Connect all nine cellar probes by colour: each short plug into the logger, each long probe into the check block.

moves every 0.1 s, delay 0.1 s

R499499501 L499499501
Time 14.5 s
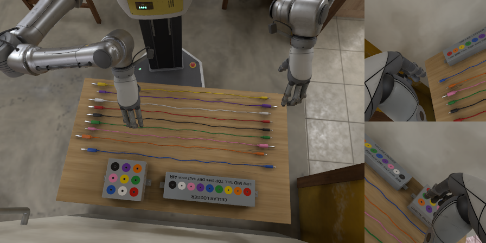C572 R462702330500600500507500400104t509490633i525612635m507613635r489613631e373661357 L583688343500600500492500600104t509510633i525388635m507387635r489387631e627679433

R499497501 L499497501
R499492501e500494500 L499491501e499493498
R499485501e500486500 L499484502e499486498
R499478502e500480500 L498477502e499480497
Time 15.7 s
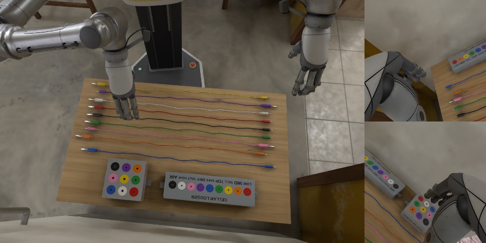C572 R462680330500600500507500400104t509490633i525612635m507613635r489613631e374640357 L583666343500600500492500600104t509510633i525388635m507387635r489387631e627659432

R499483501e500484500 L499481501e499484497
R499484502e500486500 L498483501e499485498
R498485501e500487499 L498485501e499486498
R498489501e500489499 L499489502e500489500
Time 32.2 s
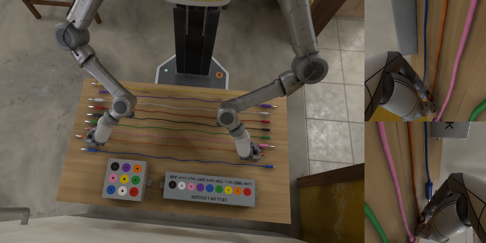C572 R401759319418557508490500401003t516536636i517563637m507547580r490543571e394706408 L579759300581557491511500599000t517461635i517438636m507453577r489457569e615701368

Rt502517494i502487494m500500496r500500497 Lt502484495m500500497r500500497
Rt502520493i503483493 Lt502484495m500500497r500500497
R501501501t502519493i503484494m500500497r500500497 L500500501t502484495m500500497r500499497
R503495501500500499500t502519494m500500497r500500497 L498495501500500501500t502484495m500500497r500499497
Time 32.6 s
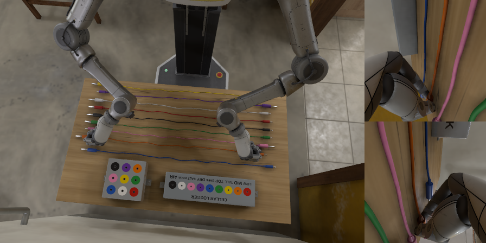C572 R401759319418557508490500401002t516537635i517562636m507547577r490543569e394706408 L579759300581557491511500599000t517461635i517438636m507453574r489456565e615701368

R506488500500500497500t502519494m500500497r500500497e497495496 L495488501500500504500t502485495m500500497r500499497
R508478499499501492500t502516495i502487495m500500497r500500497e494491497 L494480500500499509500t501487496i502515495m500500497r500499497
R511471498497501487500t501512497i501491497m500500497r500500497e492491500 L493475499500498514500t501491497i501510496m500500497
R512467497497502484500t501510498i501492498m500500497r500501497e491491501 L492473498500498517500t501492498i501509497m500499498r500499499
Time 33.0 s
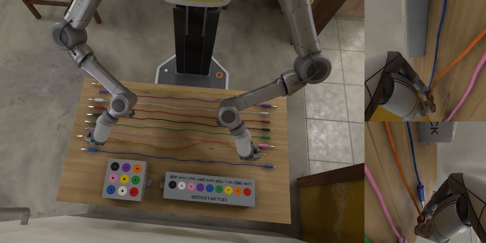C572 R404754318423563508489500401002t516537635i517563636m507547573r490543565e392704407 L577754300576564492510501599000t517461635i517438636m507452570r489455561e617700368

R513467496497502483500t501511497i501491497m500500497 L492473497500499518500m500499500r500499501
R514467493497502482500t501512496i501489496m500501497 L492474494500499518500m500500501
R515468492497501482500t502513496i502487496r499501499 L493475493500498518500t501491497r500500501
R515468492496501482500t501510497i501491497 L492476491500498518500
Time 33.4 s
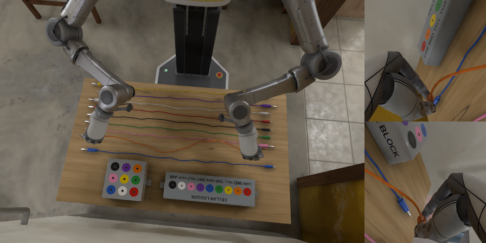C572 R410741316442581506486498401002t516538635i517563636m507548569r490544562e389701408 L572744298557582493508503600001t516462635i517438636m507452570r489454562e623696369

R515470492496502482500t501510497r500501499 L492477490500498517500e508490498
R516471490497502482500t501509497m500500501r500501500 L492477489500498517500e507491498
R517472489497502482500t501510497 L492478488500499518500
R518474488497502482500e503496490 L493480486500499518500
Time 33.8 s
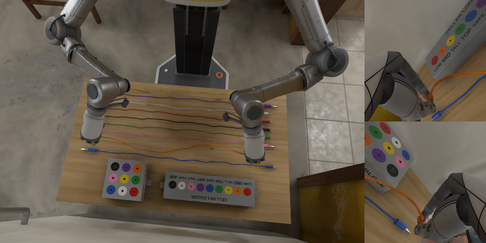C572 R418729311465594503483497401003t516537635i517564636m507548569r489546562e389699406 L568735293534594495504504600000t517462635i517438636m507452570r489454562e626693369

R519476488496501482500 L493481485500498518500
R519477487496501482500 L493482484500498518500
R520480486497502482500 L493484483500498517500
R521482485497502482500 L494486481499498517500
